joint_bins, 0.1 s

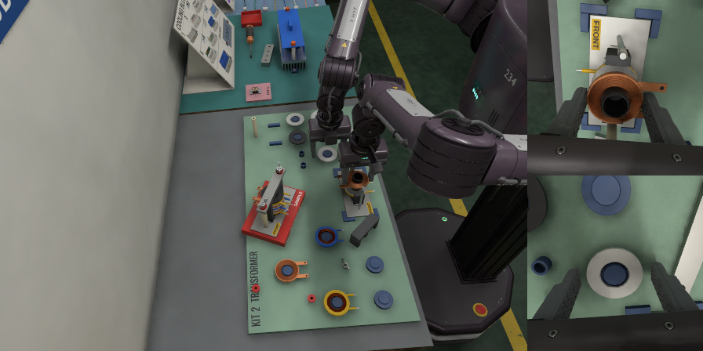R joints 109 31 -126 109 -61 8 74, 441 -137 814, -1 0 -100, -100 -1 1, 73. L joints 110 12 -112 110 -67 12 97, 385 3 864, 0 1 -100, 100 0 0, 57. Torso joints 659. Base. Camera 587 587 1659, 4 -61 -79, -100 4 -9

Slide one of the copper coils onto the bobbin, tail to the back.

128 128 128 128 128 128 128 169 125 127 125 127 130 125 128 111 128 128 128 128
